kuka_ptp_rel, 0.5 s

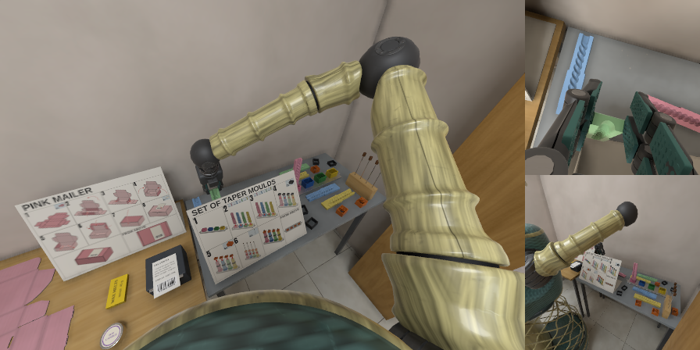R joints 118 17 62 116 -98 -58 84, 658 116 213, 37 11 -92, 29 -96 0, 36. Torso joints 607. Base. Camera 132 -12 722, 74 -11 -67, -15 -99 0

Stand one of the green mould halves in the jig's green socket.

PTP_REL {A1 0.14, A2 0.97, A3 2.18, A4 0.04, A5 15.76, A6 -4.36, A7 -8.56}
GRIP(34.3)
SET_torso({t1 -1.0})
